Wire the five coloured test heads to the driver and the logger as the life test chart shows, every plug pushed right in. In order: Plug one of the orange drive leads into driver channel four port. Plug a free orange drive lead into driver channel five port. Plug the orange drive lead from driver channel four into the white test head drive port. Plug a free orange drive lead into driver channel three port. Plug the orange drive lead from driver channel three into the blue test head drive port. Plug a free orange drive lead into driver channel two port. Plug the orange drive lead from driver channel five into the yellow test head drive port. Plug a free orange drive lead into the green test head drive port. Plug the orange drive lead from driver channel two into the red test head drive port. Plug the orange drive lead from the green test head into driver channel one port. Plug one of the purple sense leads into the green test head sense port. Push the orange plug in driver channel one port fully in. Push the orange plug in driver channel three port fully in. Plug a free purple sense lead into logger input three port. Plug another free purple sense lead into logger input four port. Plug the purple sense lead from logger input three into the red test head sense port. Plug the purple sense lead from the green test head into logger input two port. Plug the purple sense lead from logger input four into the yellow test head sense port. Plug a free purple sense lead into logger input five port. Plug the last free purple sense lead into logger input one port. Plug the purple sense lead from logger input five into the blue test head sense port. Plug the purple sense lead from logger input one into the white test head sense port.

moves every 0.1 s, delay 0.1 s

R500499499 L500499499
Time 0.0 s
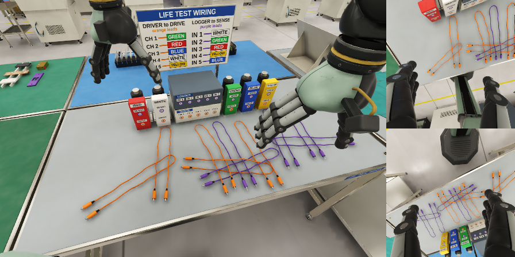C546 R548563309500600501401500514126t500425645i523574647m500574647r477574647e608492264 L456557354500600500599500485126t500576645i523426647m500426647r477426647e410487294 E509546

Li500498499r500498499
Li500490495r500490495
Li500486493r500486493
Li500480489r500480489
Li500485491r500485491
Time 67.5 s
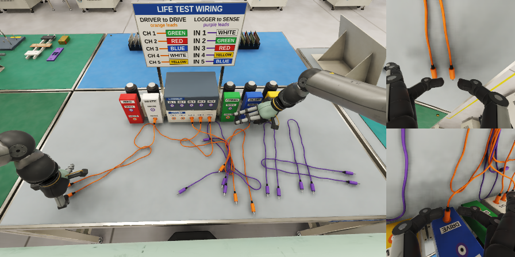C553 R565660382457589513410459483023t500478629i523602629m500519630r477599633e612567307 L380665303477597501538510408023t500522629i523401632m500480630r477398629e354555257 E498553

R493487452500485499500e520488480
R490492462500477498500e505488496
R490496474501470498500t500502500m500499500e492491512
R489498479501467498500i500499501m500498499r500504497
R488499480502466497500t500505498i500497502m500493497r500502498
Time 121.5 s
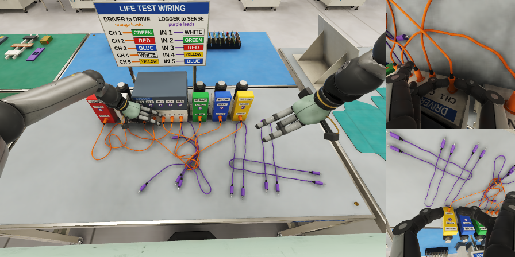C553 R572612339484597516406490469023t500479628i523602630m500520630r477603629e636540276 L440665387542589515410540514007t500516630i523422645m500491631r477423645e392571308 E498553

Lt500500499m500499500
Lt500500499m500498500
Lt500504499i500498499m500495500r500498499
Lt500507500i500488494m500491500r500488493
Lt500507499i500486492r500486492
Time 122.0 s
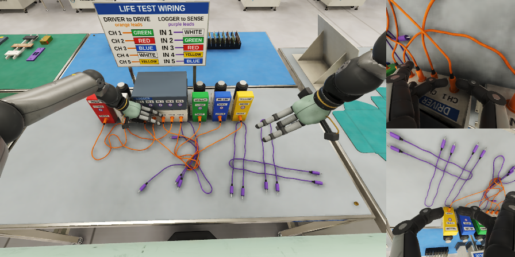C553 R572612340484597516406490469023t500479628i523602630m500520630r477603629e636540276 L440664387543589515410541514014t500519630i523422645m500487630r477422645e392571308 E498553

Lt500504499i500486492r500486492
Lt500500499i500487491r500486490
Lt500498500i500489492r500489492
L501496497i500492494
L499491493r500496497
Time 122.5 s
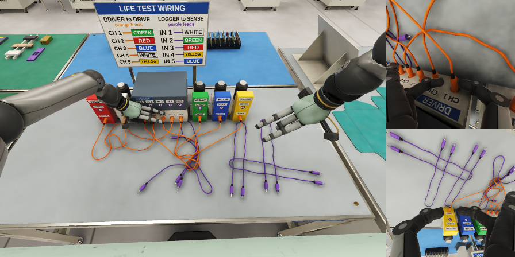C553 R572613340484597516406490469023t500479628i523602630m500520630r477603629e635540276 L441664387543589515410541515024t500522629i523401632m500481631r477401632e392571308 E498553

L497486482i500498498r500498498e486489493
L498482468
L501482457499504501500i500499499r500499499
L507484451500511503500i500497497
L515487451501518505500
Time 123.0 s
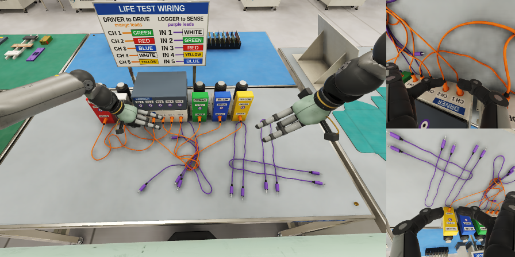C553 R572613339484597516406489469023t500479628i523602630m500520630r477603629e636540276 L441656372541590513410538519023t500522629i523400631m500481631r477398629e381566300 E498553

L522487456502524507500
L529485464503526508500t500501500m500498500
L536482472504527507500e516484518
L542482479504527507500
L543486485505527507500
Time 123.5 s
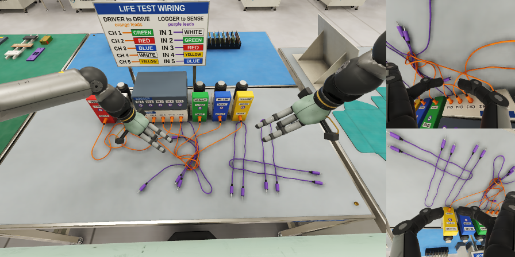C553 R572612340484597516406489469023t500479628i523602630m500520630r477603629e635540276 L456648352532595502424524560025t500522629i523400631m500479631r477398629e379560301 E498553

L542501490506525505500
L536523495506523504500
L524535509504518503500
L510533531503510502500
L502525542502504501500
